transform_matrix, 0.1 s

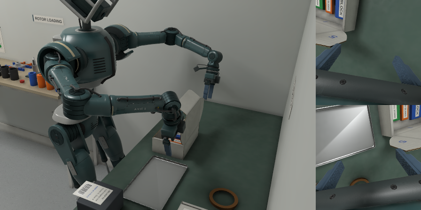R 528 -159 975, -1 35 -94, -2 94 35, 110. L 520 325 970, 0 -33 -94, -3 94 -33, 110. Base. Camera 858 -1064 1592, -37 82 -44, 91 42 3
right matrix: -1.000 -0.019 -0.015 0.528 -0.023 0.937 0.348 -0.159 0.007 0.349 -0.937 0.975; gripper: 0.110
left matrix: -1.000 -0.025 0.004 0.520 -0.025 0.942 -0.335 0.325 0.005 -0.335 -0.942 0.970; gripper: 0.110
base: 0.000 0.000 0.000

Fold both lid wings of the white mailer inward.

right matrix: -1.000 -0.022 -0.015 0.526 -0.025 0.937 0.347 -0.149 0.006 0.347 -0.938 0.974
left matrix: -1.000 -0.028 0.004 0.516 -0.028 0.942 -0.334 0.314 0.006 -0.334 -0.943 0.970
